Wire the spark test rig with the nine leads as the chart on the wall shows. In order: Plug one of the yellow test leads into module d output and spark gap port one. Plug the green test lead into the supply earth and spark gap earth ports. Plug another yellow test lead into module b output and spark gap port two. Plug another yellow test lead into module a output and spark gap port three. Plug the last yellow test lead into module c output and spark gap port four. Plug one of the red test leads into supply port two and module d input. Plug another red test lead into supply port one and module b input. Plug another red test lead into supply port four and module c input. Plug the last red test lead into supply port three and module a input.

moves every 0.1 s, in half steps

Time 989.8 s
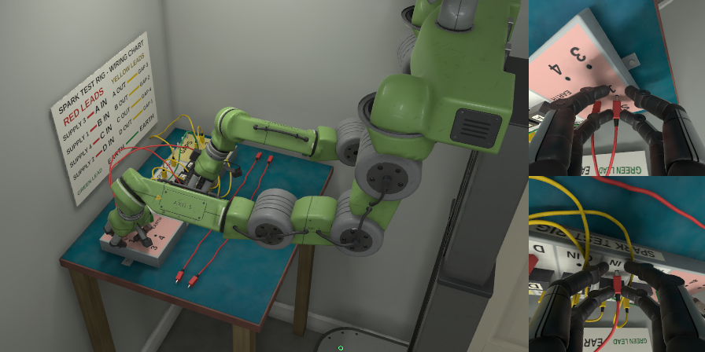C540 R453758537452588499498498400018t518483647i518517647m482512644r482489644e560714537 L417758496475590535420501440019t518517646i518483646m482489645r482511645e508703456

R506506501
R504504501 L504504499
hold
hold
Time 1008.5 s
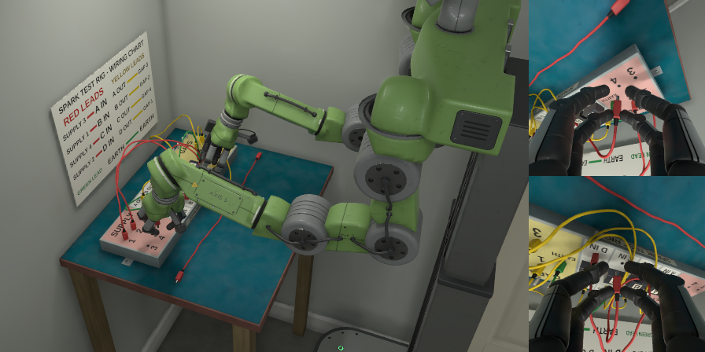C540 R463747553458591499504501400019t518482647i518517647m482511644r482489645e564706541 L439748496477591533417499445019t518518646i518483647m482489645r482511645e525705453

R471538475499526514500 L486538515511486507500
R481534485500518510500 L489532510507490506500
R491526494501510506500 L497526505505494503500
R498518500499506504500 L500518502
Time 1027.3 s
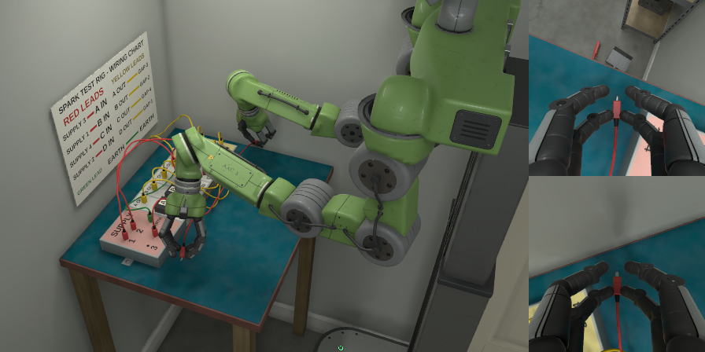C540 R499750593516592535577511437019t518483647i518518647m482511645r482488645e561706546 L455751478491593463401490499019t518518647i518482647m482489644r482512644e526702463

R501462488466526531500 L510462502543476500500
R500464484466526531500 L510464502544478498500e509488469
R498466481468526529500e518480512 L509466504544478498500e509496471
R492472473471524526500e514498510 L505472503539478501500e508508475
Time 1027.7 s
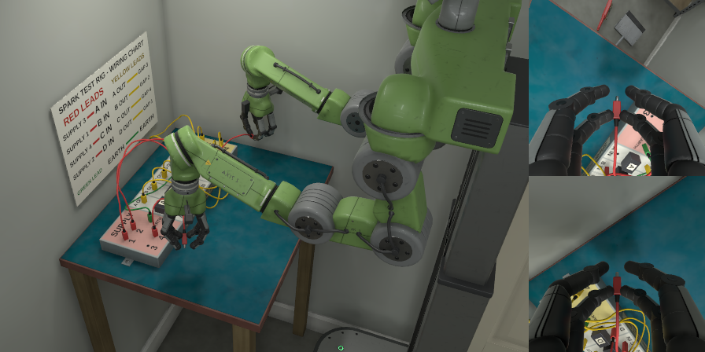C540 R498743588499599510561509421019t518483647i518518647m482511645r482488645e565700549 L456743480494600493402492480019t518518647i518482647m482489644r482512644e529700456

R484478465474524525500 L501478504534480502500
R473486448481522520500 L493486504529484501500
R461492431486520515500 L486492505522488501500
R452502417491518512500 L482502506516488502500
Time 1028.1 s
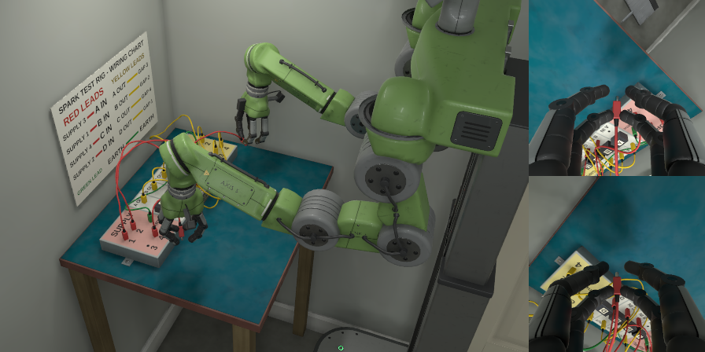C540 R490741576486599498547505412019t518483647i518518647m482511645r482488645e567700548 L454741482492599511405496468019t518518647i518482647m482489644r482512644e530701452

R448504409491516512500 L480504506514488503500
R448504407493516513500 L478504505514490503500
R448502407493518513500 L478502505514490503500
R448502407493516511500 L480502506514490503500
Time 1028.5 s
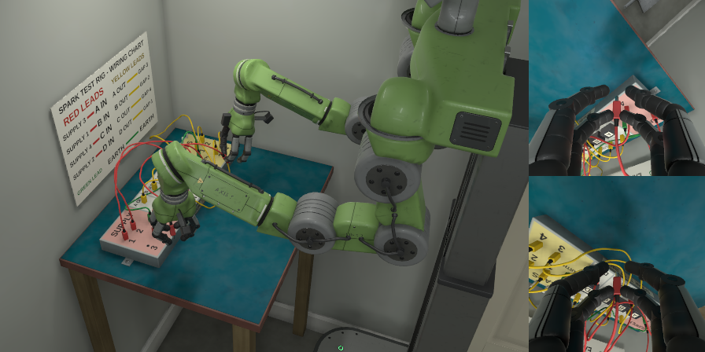C540 R479742556478597496535504406019t518483647i518518647m482511645r482488645e566701543 L449742483489597520408498460019t518518647i518482647m482489644r482512644e528702452

R446502409493516511500 L480502506514490503500
R443506410493518513500 L478504507511488505500
R442508416493522513500 L473508508511488505500
R436514423495526513500 L468514513513486505500
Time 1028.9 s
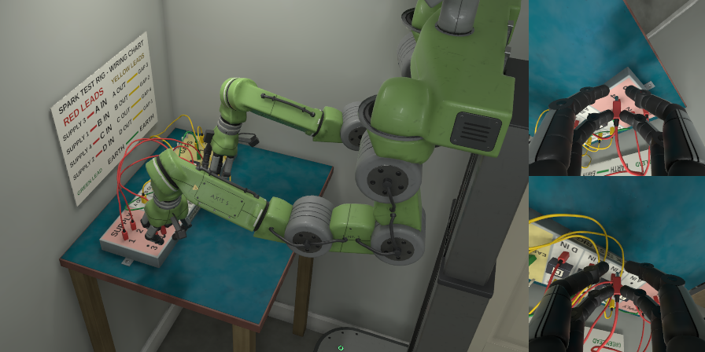C540 R467744537470595495521502402019t518483647i518518647m482511645r482488645e562702538 L443744485484595528412499452019t518518647i518482647m482489644r482512644e526704451

R430518430494530515500 L464518514515484508500
R431526442496532516500 L463526516513484507500
R438532456499530514500 L466532514511484507500
R454534470500524510500 L474534512509486506500
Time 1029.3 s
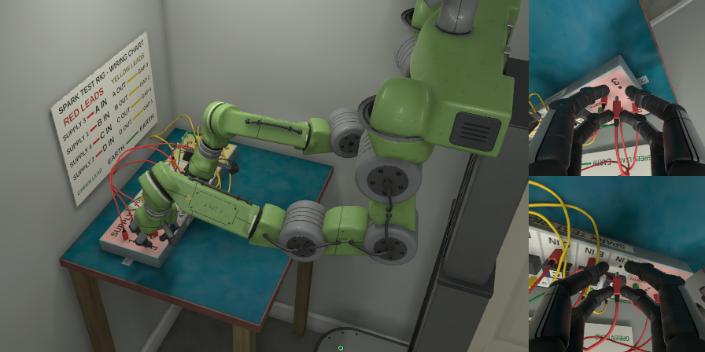C540 R452750525461592501499501400019t518483647i518518647m482511645r482488645e554704533 L435750488477591533418500442019t518518647i518482647m482489644r482512644e524707451

R469532482498518508500 L484532508507490506500
R485524492499510506500 L492524506
R498516501 L499516504
R501508504501502502500
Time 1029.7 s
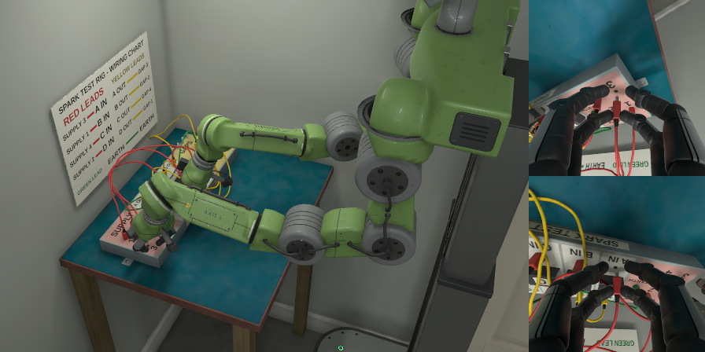C540 R449755523459591503492500400019t518483647i518518647m482511645r482488645e551705531 L433755489474590535420500440019t518518647i518482647m482489644r482512644e524710451

L504502501
R502498500500500502500
hold
hold
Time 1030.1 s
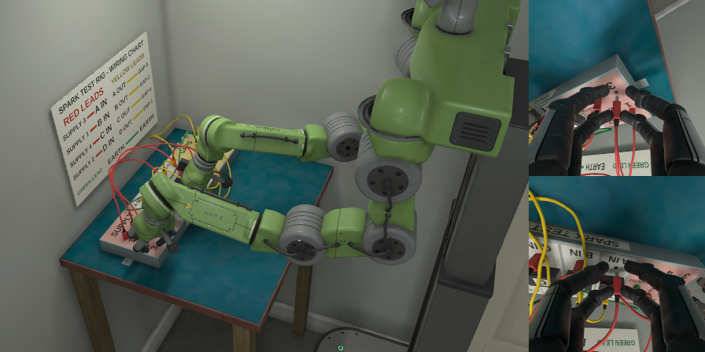C540 R449755523458591503492500400019t518483647i518518647m482511645r482488645e552705531 L433755489474590534420500440019t518518647i518482647m482489644r482512644e524710451

hold
hold
R503500503
L503498503
hold
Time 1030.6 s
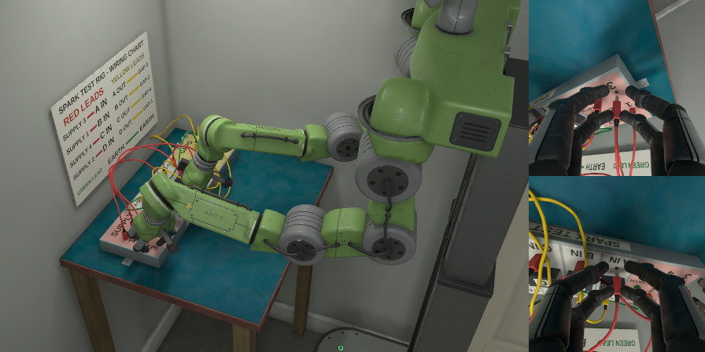C540 R449755524458591503492500400019t518483647i518518647m482511645r482488645e552706531 L433755489474590534420500440019t518518647i518482647m482489644r482512644e524710451

hold
hold
R504502501502500499500 L502504499502498499500
R504508501504500499500 L503508497
R502510500504500499500 L502510499
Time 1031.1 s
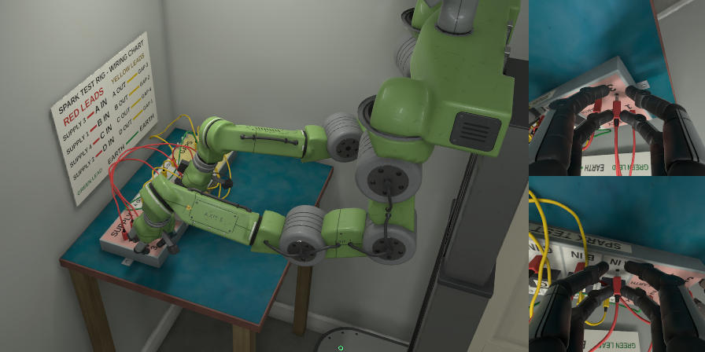C540 R449756524459591505492502400019t518483647i518518647m482511645r482488645e552706531 L433756489474590535421501439019t518518647i518482647m482489644r482512644e524710451

R500506500 L501508502
R498504501 L501504504
R496504501 L499502504
R496502501 L499504506
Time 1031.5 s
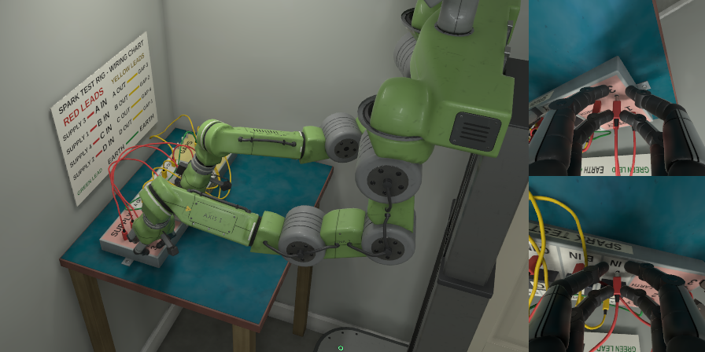C540 R448758524459591506492502400019t518483647i518518647m482511645r482488645e550706531 L432758490474590535421501439019t518518647i518482647m482489644r482512644e524711451

R498502501 L501504504
R502504500 L502504500
R506506501 L502506499
R506506501
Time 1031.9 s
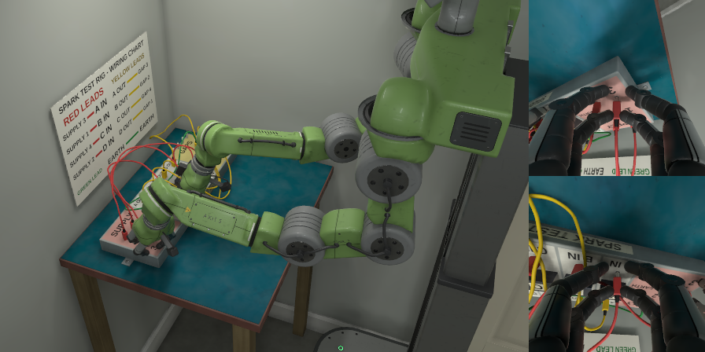C540 R448758524459591506492502400019t518483647i518518647m482511645r482489645e550706531 L432759490474590535421501439019t518518647i518482647m482489644r482511644e523711451

R504504501
hold
hold
hold
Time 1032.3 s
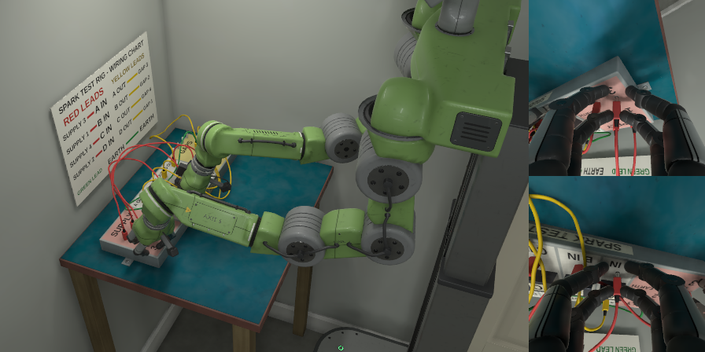C540 R448758524459591506492502400019t518483647i518518647m482511645r482488645e550706531 L432759490474590536421501439019t518518647i518482647m482489644r482511644e523711451

L504502499
hold
hold
R506504499501500494500 L505502497495500497500
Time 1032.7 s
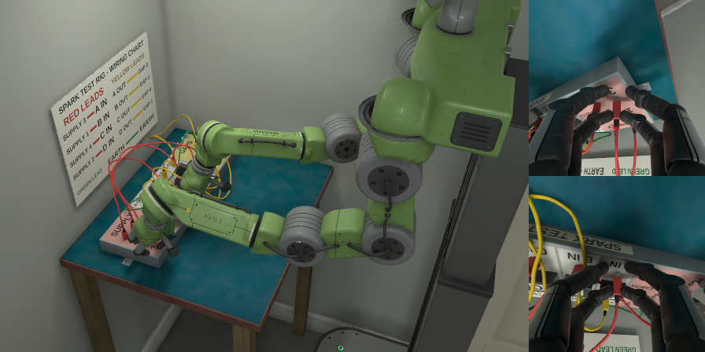C540 R448758524459591506492502400019t518483647i518518647m482511645r482489645e550706531 L432759490474590535421501439019t518518647i518482647m482489644r482511644e524711451

R508504500503500488500 L508502494489500493500
R510504500501500480500 L508502494482500490500
R510502500500500473500 L505502495477500486500
R506504499498500473500 L505502497477500484500
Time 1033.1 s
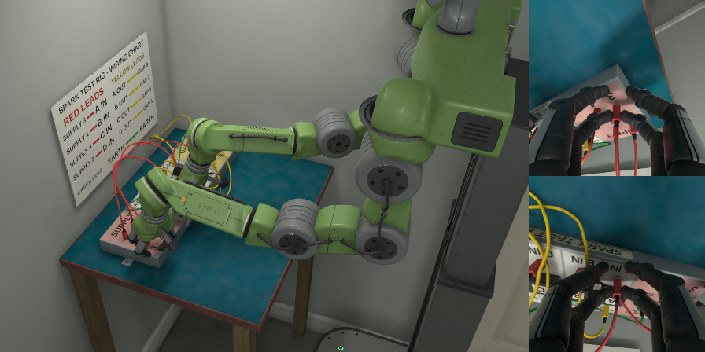C540 R449758524472596507492505400019t518483647i518518647m482511645r482488645e545702530 L433759488481595523421500439019t518518647i518482647m482489644r482511644e520708453

R504504501498500475500 L502500500479500485500
R504506501 L502504500
R504508501500500500500 L502506499500502500500
R506508501501498506500 L507508498505500503500
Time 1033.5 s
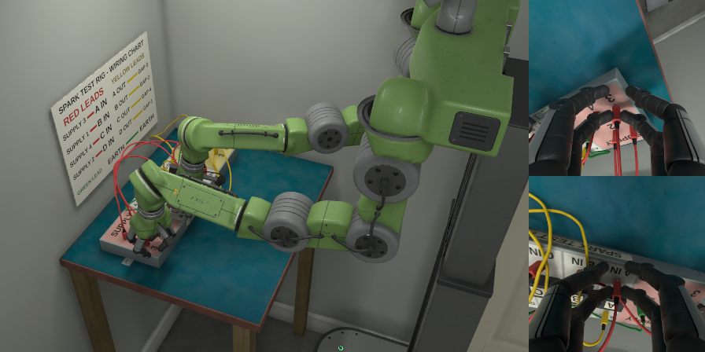C540 R450759524478597506493505400019t518483647i518518647m482511644r482488645e540698530 L433759488485597519420500439019t518518647i518482647m482489644r482511644e516705456

hold
R504506501
L500504502
hold
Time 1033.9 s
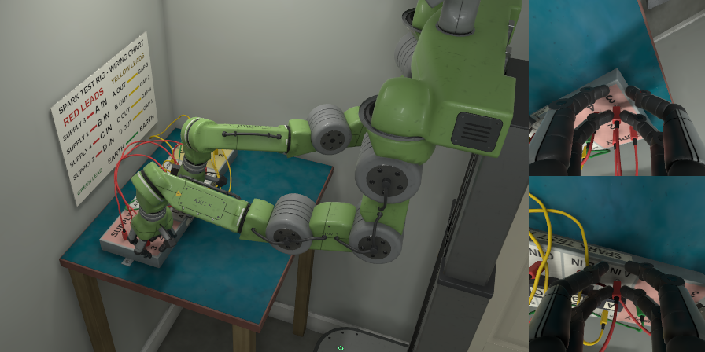C540 R450759524476597506493504400019t518483647i518518647m482511644r482488645e541699530 L434759488485597520421500439019t518518647i518482647m482489644r482512644e517706455

hold
hold
hold
R502500500499502498500t500497500i500503500m500511503r500491502 L502500500498502500500m500509496r500490496
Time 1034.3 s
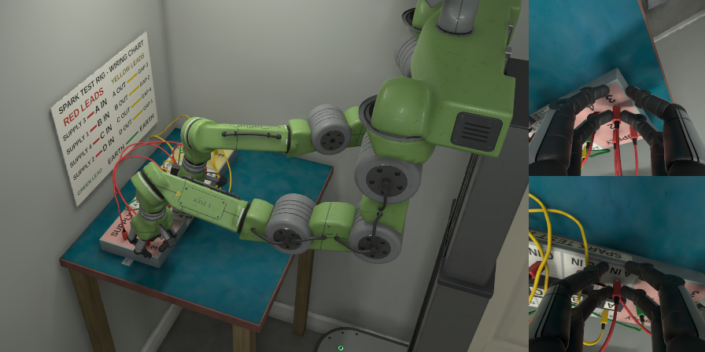C540 R450759524476597506493504400019t518483647i518518647m482511644r482488645e541699530 L434759488485597520421500439019t518518647i518482647m482489644r482512644e517706455

R501496502499502496500m500513503r500489502 L502496500497502497500m500502499r500498499
R500494502499500496500m500514503r500488502 L502494500497500497500t500501500i500499500m500499500r500501500
R500492502498500493500m500507501r500493501 L501490502495500497500t500502500i500498500m500499500r500501500
R500486500496500489500m500500499r500499500 L501484504491500494500t500503500i500497500m500499500r500502500
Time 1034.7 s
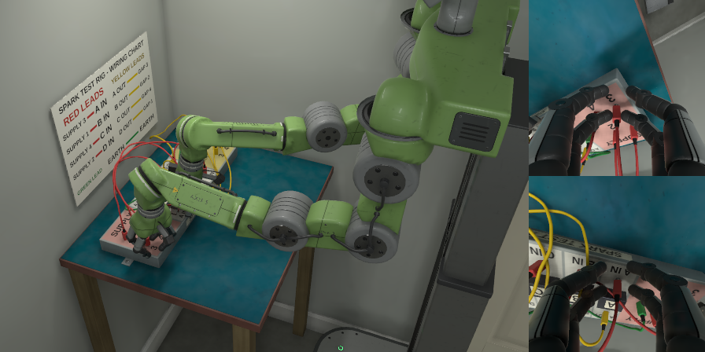C540 R449758524481598505493504400024t518480647i518520647m482523647r482478647e539697530 L433758488488598516420500439022t518519647i518481647m482487644r482514644e516705456

R498482501493502486500m500497499 L499480506488500491500m500499500
R498482501493502486500 L498482508486500488500i500498500
R498484501495500486500r500501500 L499484506488500491500m500498500r500501500
R500490502496500491500e475484502 L499488504493500494500m500496501r500504501
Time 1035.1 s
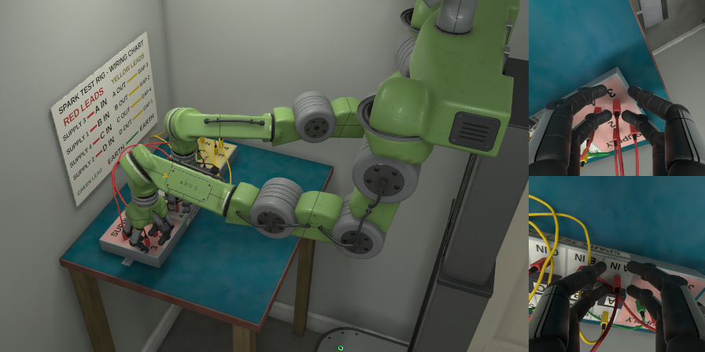C540 R448755524491600501492501400024t518480647i518520647m482521646r482479647e532691530 L433755489494600508421500439026t518521647i518479647m482486644r482515644e510699459

Re489496502 Lm500495502r500505502
Lm500495502r500505502
hold
Lm500497501
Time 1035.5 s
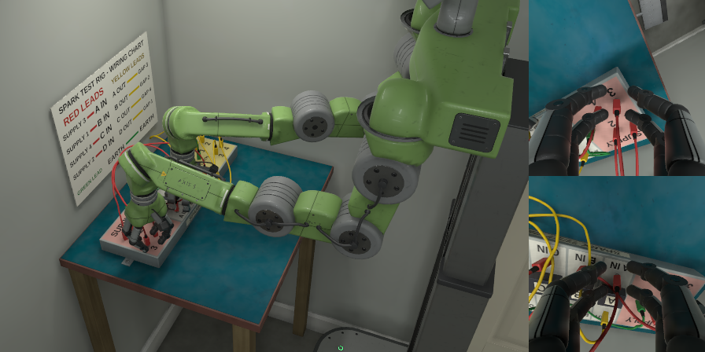C540 R449755524492600501492500400024t518480647i518520647m482521646r482479647e531690531 L433754489495600508420501439026t518521647i518479647m482481646r482520646e509698460

hold
L502500500m500513496r500487496
Lm500515494r500485494
Lm500515494r500485494
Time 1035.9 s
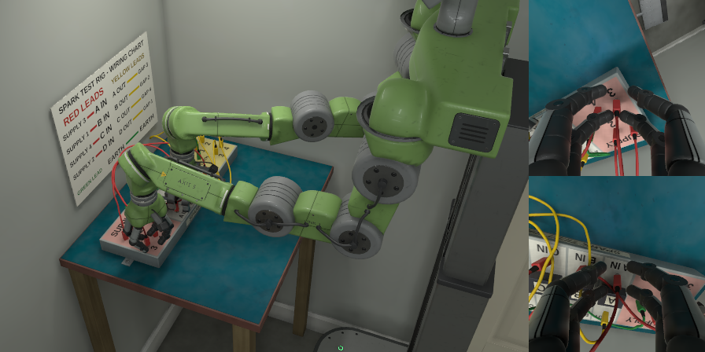C540 R448755524492600501492500400024t518480647i518520647m482521646r482479647e531690531 L433755489495600508420501439026t518521647i518479647m482490643r482510643e509698460

Lm500514493r500486493
Lm500514493r500486493
hold
hold
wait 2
